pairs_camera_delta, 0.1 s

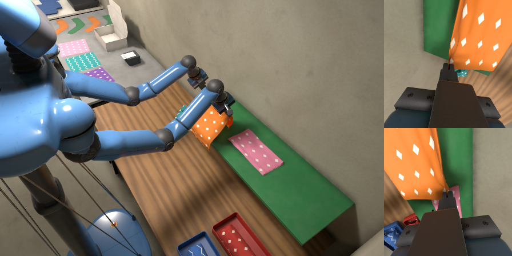R 185 -73 1349, 37 46 81, 77 -64 1, 3. L 66 -212 1482, 37 45 81, -77 64 -1, 3. Base. Camera 1348, 2 -70 -72

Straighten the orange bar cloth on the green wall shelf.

R: position x=-1 y=+0 z=-1 grip=-3 | L: position x=-1 y=+0 z=-1 rotation rx=-0.2 ry=-0.2 rz=+0.2 grip=-3 | base forward=+0 left=+0 turn_left=+0.0
